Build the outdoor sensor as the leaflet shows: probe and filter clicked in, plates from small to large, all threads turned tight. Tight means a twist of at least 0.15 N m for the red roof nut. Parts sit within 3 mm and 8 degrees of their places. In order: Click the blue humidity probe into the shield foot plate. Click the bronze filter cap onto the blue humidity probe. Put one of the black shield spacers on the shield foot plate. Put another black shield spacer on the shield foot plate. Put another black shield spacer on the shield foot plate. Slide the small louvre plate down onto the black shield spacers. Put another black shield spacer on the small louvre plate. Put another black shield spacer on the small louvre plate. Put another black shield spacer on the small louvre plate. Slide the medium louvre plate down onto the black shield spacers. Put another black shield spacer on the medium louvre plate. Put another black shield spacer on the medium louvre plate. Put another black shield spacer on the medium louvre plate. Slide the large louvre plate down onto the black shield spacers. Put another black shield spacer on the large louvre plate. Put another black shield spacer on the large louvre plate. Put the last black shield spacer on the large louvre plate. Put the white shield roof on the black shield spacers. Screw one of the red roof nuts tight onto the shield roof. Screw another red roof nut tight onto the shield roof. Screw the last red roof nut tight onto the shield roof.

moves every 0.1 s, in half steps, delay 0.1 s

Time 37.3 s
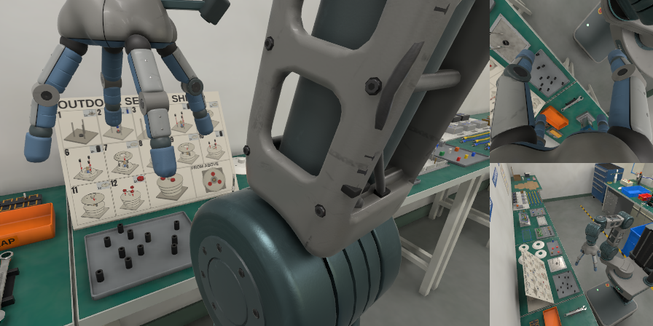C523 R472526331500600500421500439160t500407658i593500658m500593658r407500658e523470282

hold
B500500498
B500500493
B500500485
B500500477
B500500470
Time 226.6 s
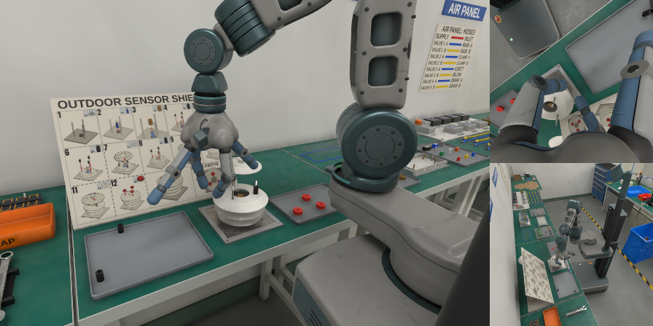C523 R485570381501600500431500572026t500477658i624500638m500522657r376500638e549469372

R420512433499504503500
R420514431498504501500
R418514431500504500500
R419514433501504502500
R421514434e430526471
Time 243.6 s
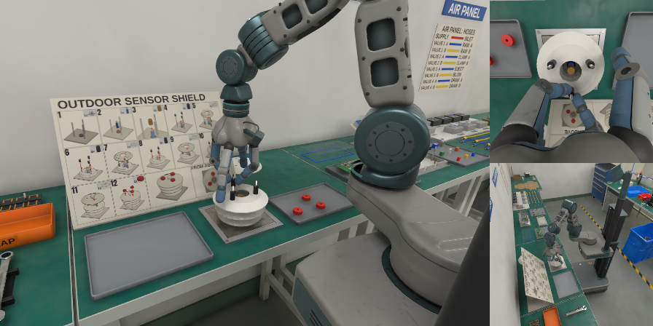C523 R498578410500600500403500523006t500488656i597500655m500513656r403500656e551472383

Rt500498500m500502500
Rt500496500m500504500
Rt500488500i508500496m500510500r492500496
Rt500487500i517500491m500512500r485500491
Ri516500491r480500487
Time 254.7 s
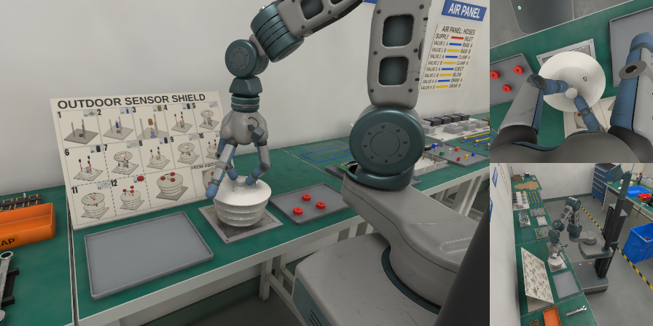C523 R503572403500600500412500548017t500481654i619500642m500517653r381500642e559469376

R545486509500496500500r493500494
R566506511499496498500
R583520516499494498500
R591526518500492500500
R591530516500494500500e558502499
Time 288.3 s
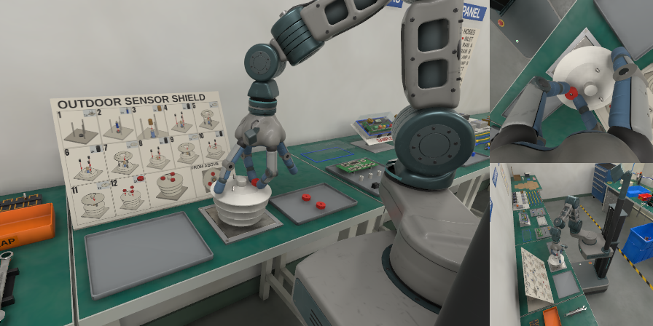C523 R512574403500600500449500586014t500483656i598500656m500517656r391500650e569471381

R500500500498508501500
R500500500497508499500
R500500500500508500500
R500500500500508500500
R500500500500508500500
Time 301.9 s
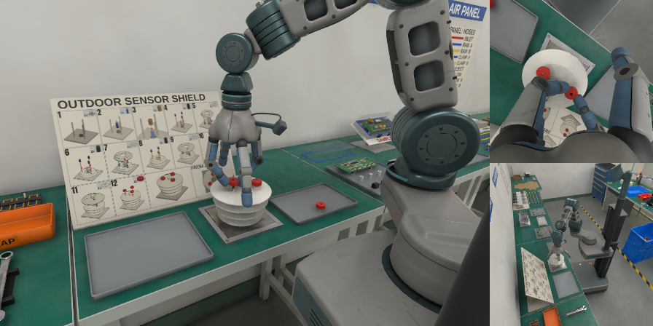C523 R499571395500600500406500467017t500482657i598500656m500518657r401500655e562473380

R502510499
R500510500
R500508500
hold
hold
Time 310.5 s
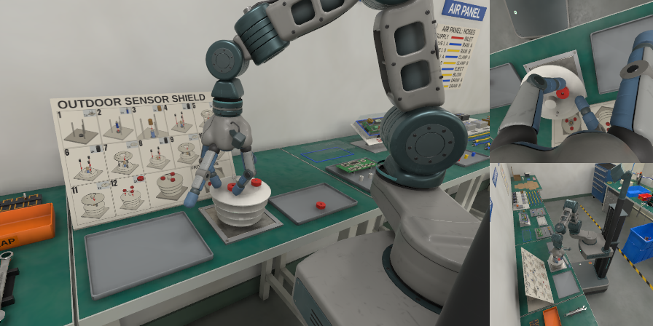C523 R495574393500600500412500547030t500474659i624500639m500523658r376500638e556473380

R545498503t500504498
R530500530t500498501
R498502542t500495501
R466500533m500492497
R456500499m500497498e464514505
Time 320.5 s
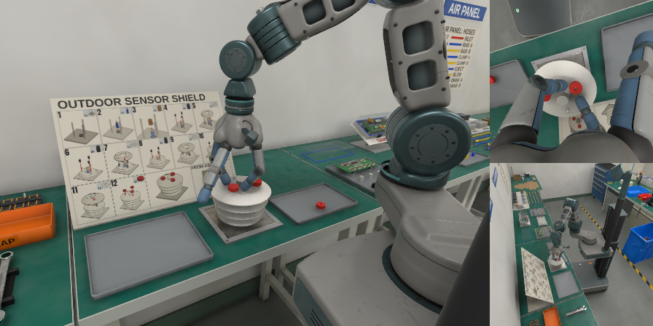C523 R499574398500600500412500547027t500477658i624500639m500524658r376500638e559473382

R502498458t500505498m500501500
R531500465t500507498
R544500501t500503499
R531500532
R497502543t500499500m500494498
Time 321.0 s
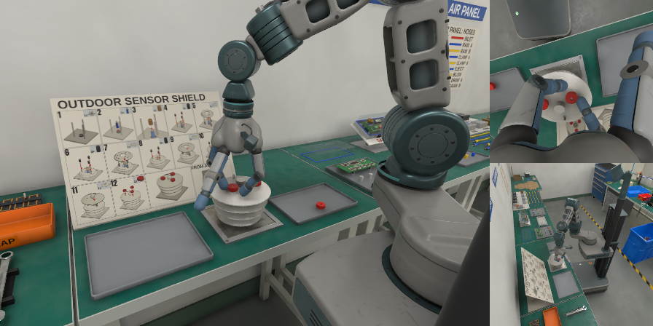C523 R501573392499600500412499547032t500478657i624500639m500529659r376500638e562472379

R466500532m500492498e469520516
R455500497m500497499e466514504
R473500467m500499500e479502492
R501500456e506494486
R532500467t500506498
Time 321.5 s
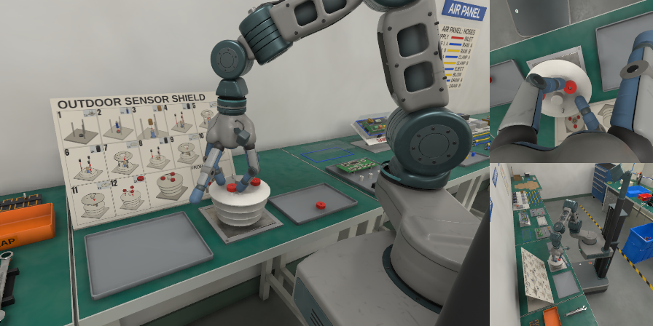C523 R496574395501600500412501547031t500472659i624500639m500523657r376500638e557474381

R545500503t500503499
R530500530t500501500
R508502531
R486500515499498498500m500492497
R476500497500488500500
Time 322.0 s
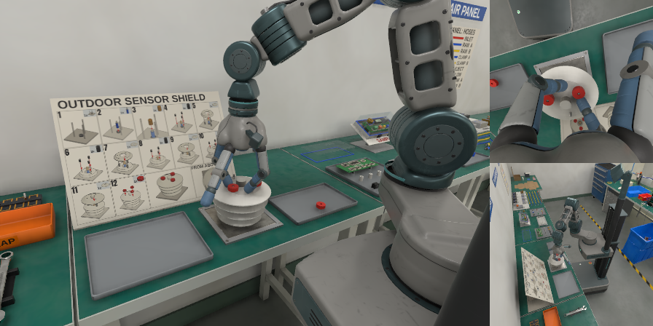C523 R502574396500600500412500547029t500477657i624500639m500526658r376500638e563472380

R484502490500474500500m500499499
R496502493500440500500t500499500m500501500
R499500496500408500500
R500500500500392500500
R500500500500396500500
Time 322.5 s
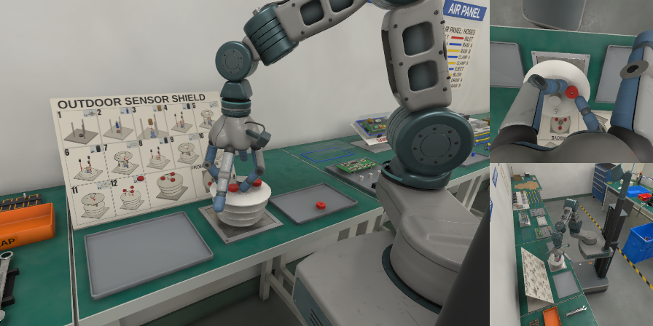C523 R499574395500600500400500507027t500477657i624500639m500523657r376500638e560473381

R500500500500434500500
hold
hold
hold
Rt500504500m500496500
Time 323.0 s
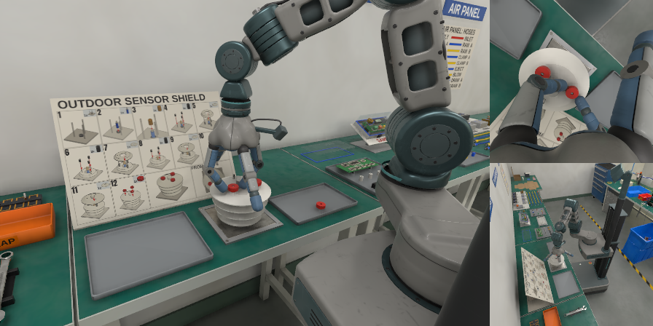C523 R499574395500600500409500458028t500476657i624500639m500523657r376500638e560473381

R501502497
Rt500504500
Rt500504500m500496500
R500502500t500504500m500496500
Rt500506497m500491496r501500501
Rt500518489i497500502m500471482r506500505
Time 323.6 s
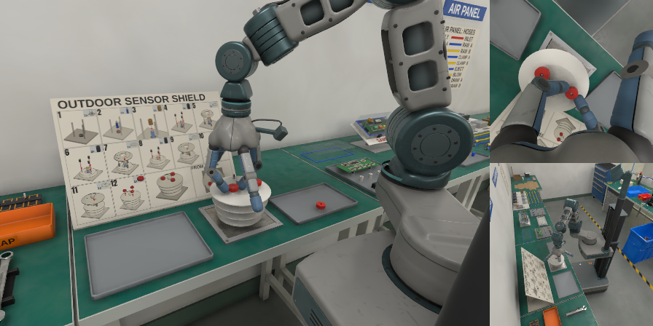C523 R499574394500600500409500458019t500481658i624500639m500520658r376500638e560473381

Rt500529479i494500505m500457464r507500506
R500500500500502500500t500531477i493500506m500454459r507500506
R500500500500506500500t500531478i493500505r507500505
R500500500500514500500i493500505r507500505
R500498500500524500500i493500505r507500505
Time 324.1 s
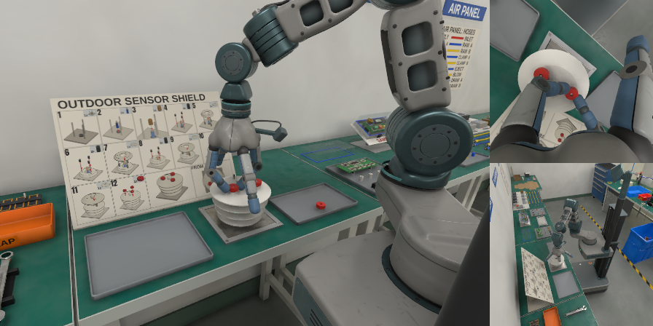C523 R499575394500600500408500461015t500484656i616500645m500517656r385500645e560473381

R500498500500538500500i493500505r507500505
R500500500500548500500i493500505r507500505
R500500500500556500500i493500504r507500504
R500500500500562500500i493500504m500455460r507500504
R500500500499566498500
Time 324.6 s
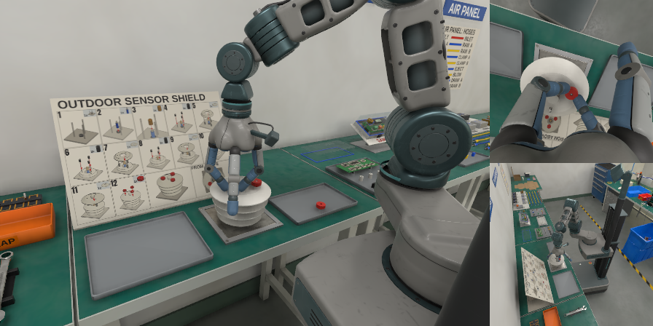C523 R499574394499600500400499495015t500483656i607500651m500517656r394500652e560473381

R500500500499566498500i494500503r505500503
R498500501499566498500
R500500500500566500500e503506501
R500500500500566500500i497500501r501500500
R500500500500566500500
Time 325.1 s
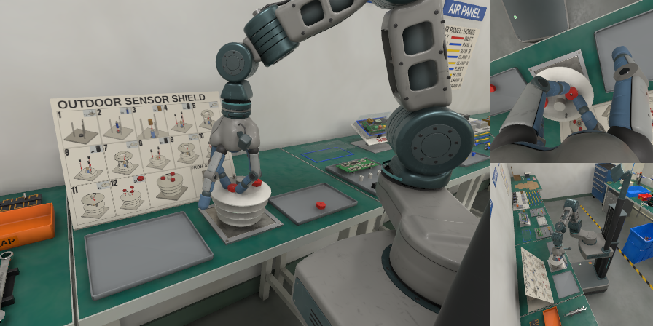C523 R499574394499600500419500558015t500483656i599500655m500517656r401500655e560473381

R498500501499566498500
R501500502499566498500r502500501
R501500502500564500500
R500500500500560500500
R500500500500546500500
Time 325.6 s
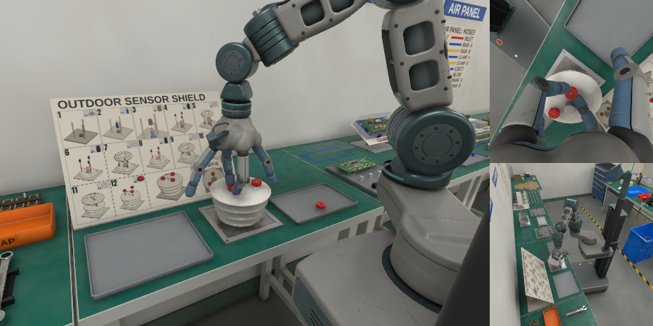C523 R499574394500600500465500594015t500483656i597500656m500517656r402500656e560473380

R501500502500532500500
hold
R501500502497506499500
hold
hold
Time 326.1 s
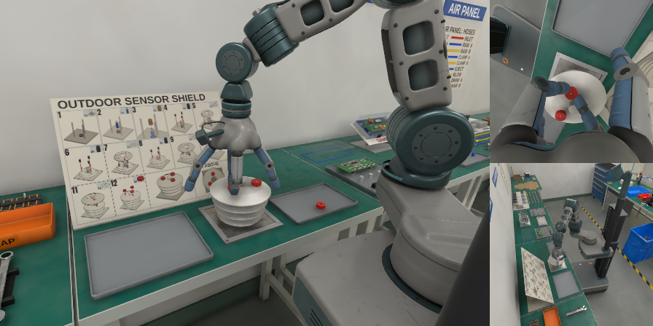C523 R499574394500600500485500599015t500483656i597500656m500517656r403500656e560473381

R500500500500500500500t500524485m500463472
Rt500509496m500486493
Rt500499500m500501500
Rt500497500m500503500
R500500500t500496500m500504500
hold
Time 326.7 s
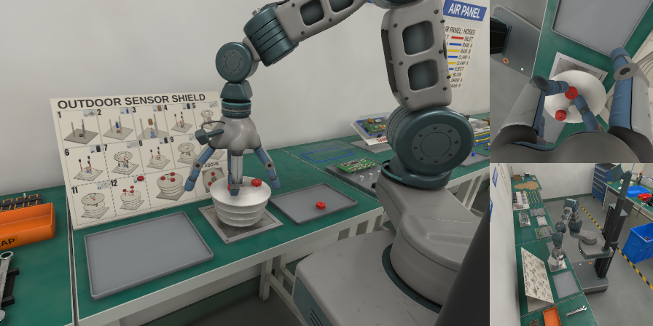C523 R499574394500600500485500599020t500480656i597500656m500519656r403500656e560473381

Ri502500499m500503500r498500499
hold
R500500500500498500500
R500498500500492500500
R500498500500480500500
R500498500500446500500i507500496r493500496
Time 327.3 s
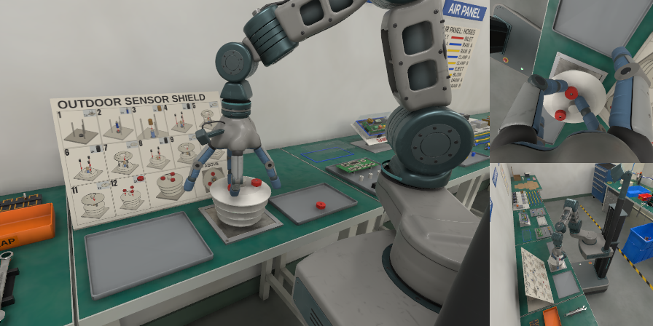C523 R499574394500600500482500598025t500478656i599500655m500523656r401500655e560473381

R500498500500412500500t500498501i513500493m500502501r485500491
R500500500500396500500i520500488r483500489
R500500500500394500500t500497501i516500489m500502501r486500490
R500500500500394500500i512500491r488500491
R500500500500392500500i507500494
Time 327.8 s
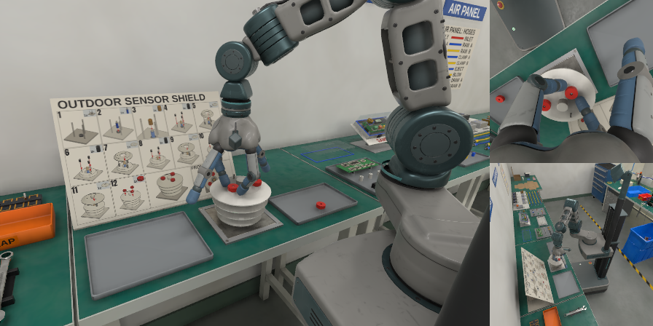C523 R499574394500600500420500560029t500476657i616500645m500524657r386500646e560473381

R500500500500392500500i505500496m500501500r494500495
R500500500500400500500r497500497
R500500500500438500500
R500500500500478500500
hold
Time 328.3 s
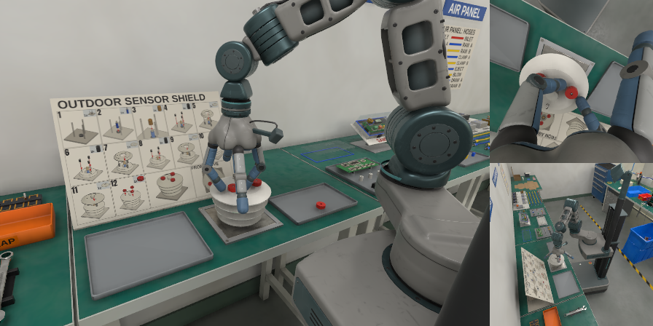C523 R499574394500600500403500477031t500475658i623500639m500525657r377500639e560473381

hold
R500502500t500505500m500496500
hold
Rt500505500m500496500
R500502500t500505500m500496500
Rt500505500m500496500
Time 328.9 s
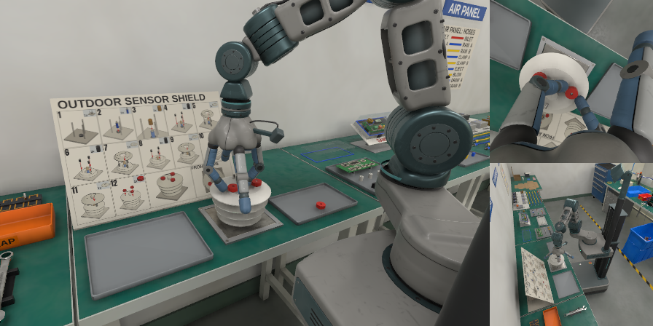C523 R499574394500600500403500476023t500479658i624500639m500522657r376500638e560473381

Rt500505500m500496500
Rt500506497m500491496r500500501
Rt500519488i498500502m500471482r503500503
R498504501500502500500t500530478i494500505m500456464r506500505
R498502501500506500500t500533476i493500506m500453459r507500506
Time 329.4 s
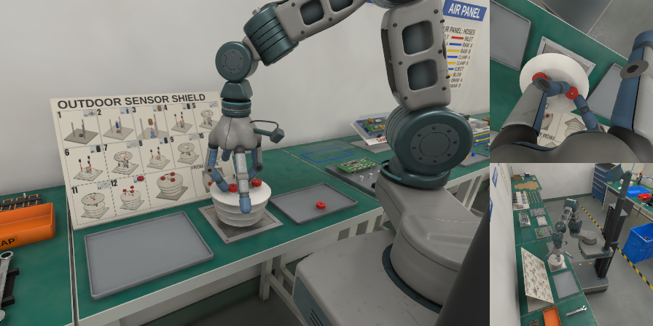C523 R499574395500600500403500476016t500483657i623500639m500519657r377500639e560473381

R500500500501514502500i493500506m500454460r507500505
R500500500500520500500i493500505r507500505
R498500501500522500500i493500505r507500505
R498500501500522500500i493500505r507500505
R498500501500522500500t500532477i493500505r507500505
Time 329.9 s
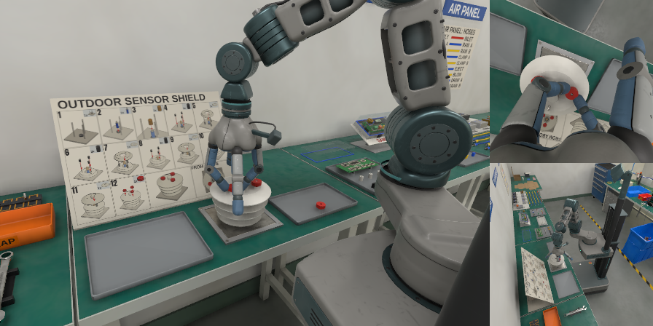C523 R499574394500600500401500489015t500484656i613500647m500518656r387500647e560473381

R498500501500522500500i493500505r507500504
R498500501500522500500i496500503r507500504e504508501
R498500501500522500500i499500500r508500504
R498500501500522500500i503500498r508500504
R498500501500520500500
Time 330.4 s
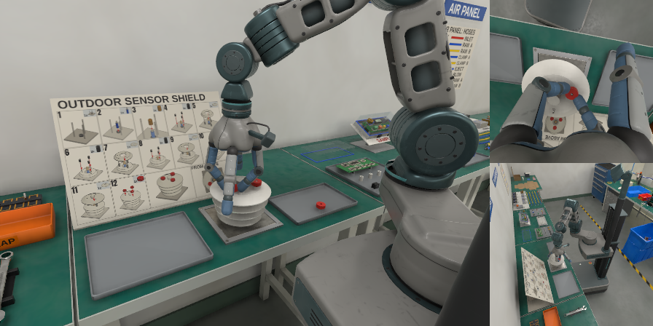C523 R499574394500600500400500508015t500484656i606500652m500518656r397500653e560474381

R498500501500516500500
R498500501500512500500
R498500501500508500500
R498500501500508500500
R498500501500508500500
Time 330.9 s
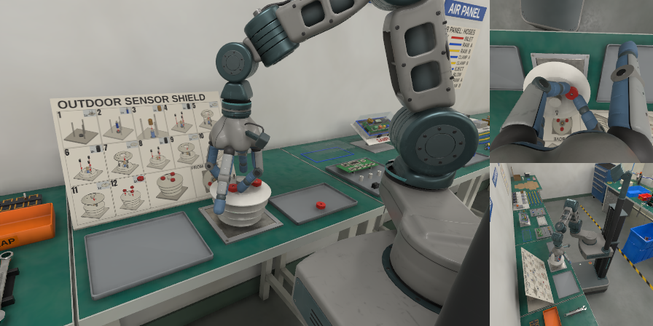C523 R499574394500600500402500520015t500484656i608500651m500518656r403500656e560473381

R498500501500508500500
R498500501500508500500
R498500501500508500500
R498500501500508500500
R498500501500508500500
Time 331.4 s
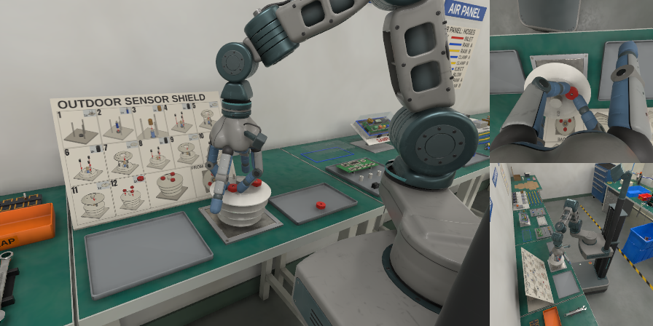C523 R499574394500600500404500527015t500484656i608500651m500518656r403500656e560473381

R498500501500508500500
R498500501500508500500
R498500501500510500500
R498500501500508500500
R498500501500508500500
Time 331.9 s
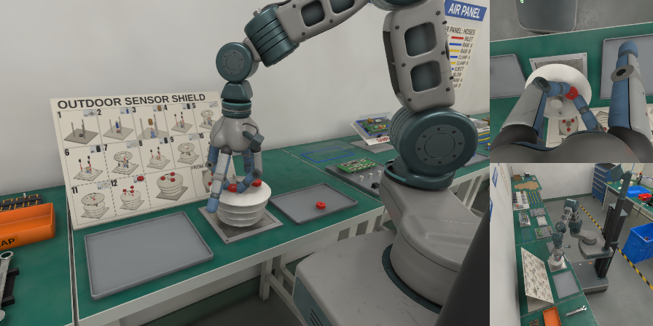C523 R499574394500600500406500533015t500484656i608500651m500518656r403500656e560473381

R498500501500508500500
R498500501500508500500
R498500501500510500500
R498500501500514500500
R498500501500518500500
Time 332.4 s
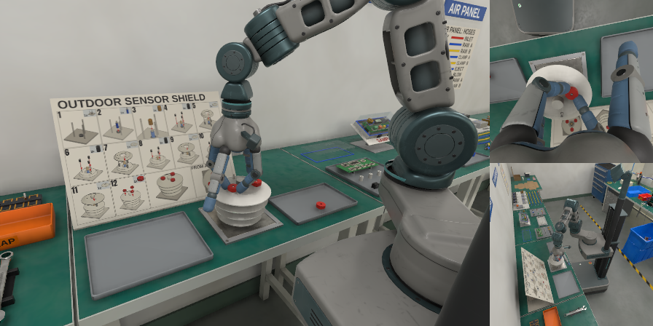C523 R499574394500600500408500539015t500484656i608500651m500518656r403500656e560473381

R498500501500516500500
R498500501500512500500
R498500501500510500500
R498500501500508500500
R498500501500508500500
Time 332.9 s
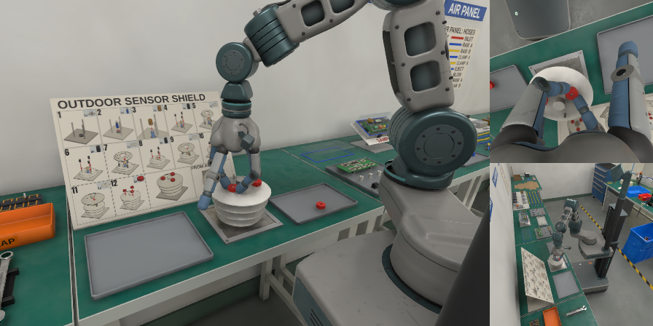C523 R499574394500600500413500550015t500484656i608500651m500518656r403500656e560473381

R498500501500510500500
R498500501500514500500
R499500503500520500500
R499500503500522500500
R498500501500522500500
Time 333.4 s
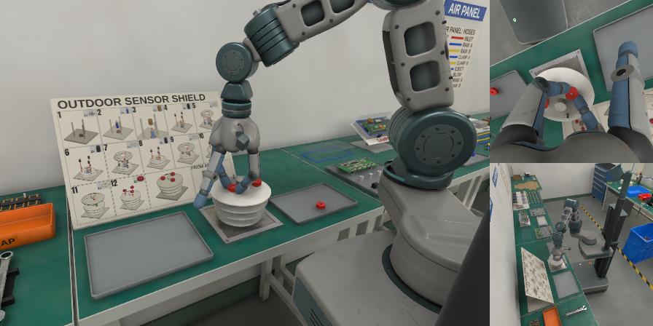C523 R499574394500600500419500559015t500484656i608500651m500518656r403500656e560473381

R498500501500522500500
R499500503500524500500
R499500503500524500500
R498500501500522500500
R498500501500522500500
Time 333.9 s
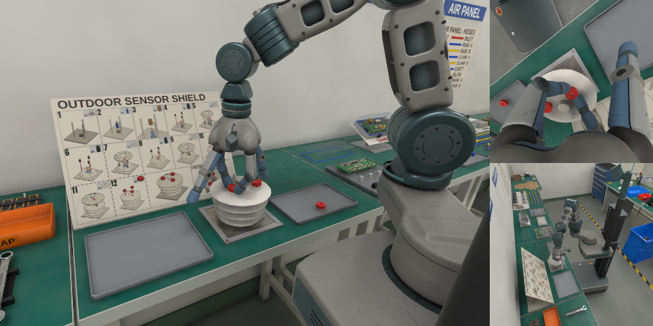C523 R499574394500600500432500573015t500484656i608500651m500518656r403500656e560473381

R499500503500524500500
R499500503500524500500
R499500503500522500500
R499500503500522500500
R499500503500522500500
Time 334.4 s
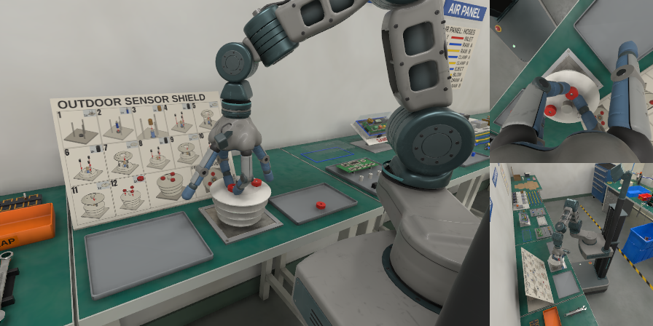C523 R499574394500600500447500585015t500484656i608500651m500518656r403500656e560473380

R499500503500518500500
R499500503500512500500
R499500503500510500500
R499500503500510500500
R499500503500510500500
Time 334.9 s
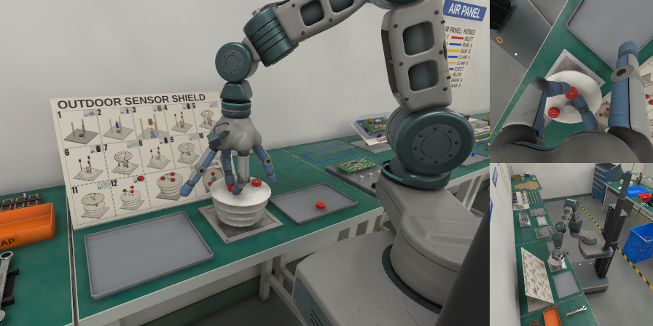C523 R499574394500600500459500591015t500484656i608500651m500518656r403500656e560473380

R499500503500510500500
R499500503500514500500
R499500503500520500500
R499500503500524500500
R499500503500524500500
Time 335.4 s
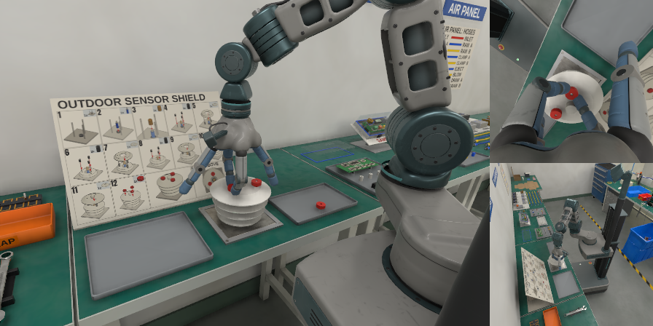C523 R499574394500600500467500594015t500484656i608500651m500518656r403500656e559473380

R501500502500518500500
R501500502500510500500
R501500502500508500500
R500500500500500500500t500531478m500454459
hold
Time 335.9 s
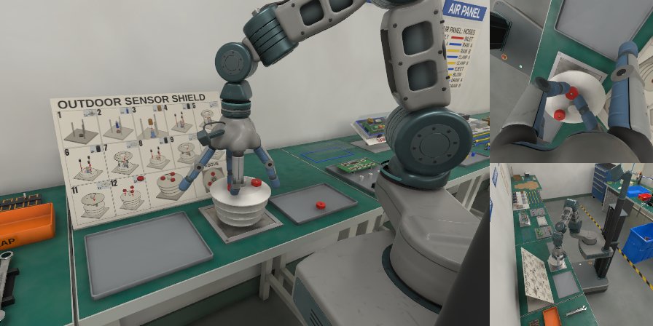C523 R499574394500600500480500598015t500484656i608500651m500518656r403500656e560473380

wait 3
Rt500527482m500459467
Rt500512494m500480489
Rt500499500m500501500
Rt500497500m500503500
R500500500t500496500m500505500
Rt500497500
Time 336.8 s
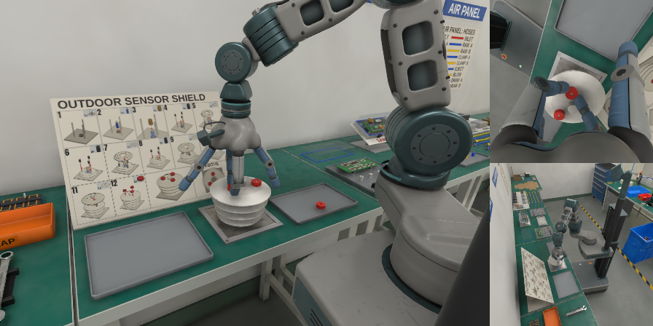C523 R499574394500600500479500598019t500481657i608500651m500520657r403500656e560473380

hold
Rt500499500
hold
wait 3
R500498500
R500498500500494500500
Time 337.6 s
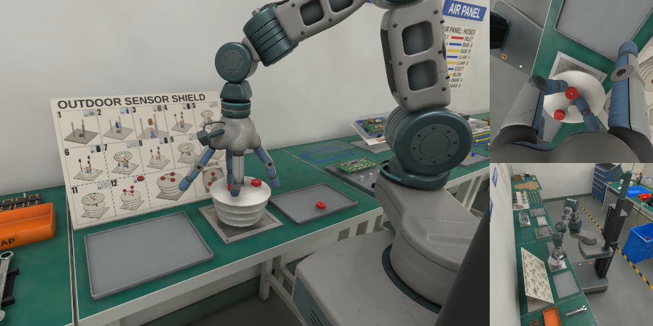C523 R499574394500600500479500598026t500478657i608500651m500523657r403500656e560473380

R500498500500484500500t500498500i504500497r492500496
R500500500498458501500t500497500i507500495m500501500r485500492
R500500500498428501500m500502501r485500491
R501500502500414500500t500498501i506500495r486500490
R502500499500410500500i506500495r486500490
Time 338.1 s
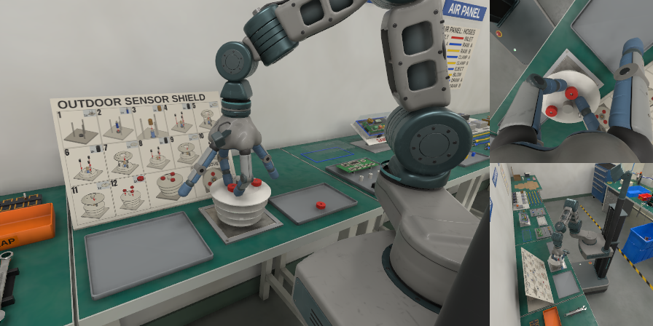C523 R499574394500600499443500582029t500476657i614500647m500524657r389500648e560473381

R502500499500408500500i507500494r490500493
R500500500500408500500i507500494r493500495
R500500500500410500500r497500497
R500500500500410500500i503500497
R500500500500410500500
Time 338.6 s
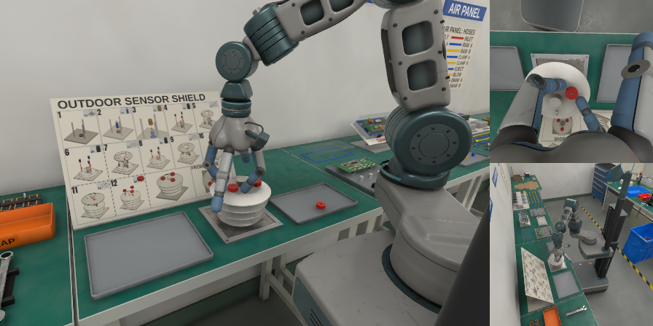C523 R499574394500600500401500512031t500475658i623500639m500525657r377500639e560473381

R500500500500412500500i501500499
R500500500500440500500
R500500500500474500500
hold
hold
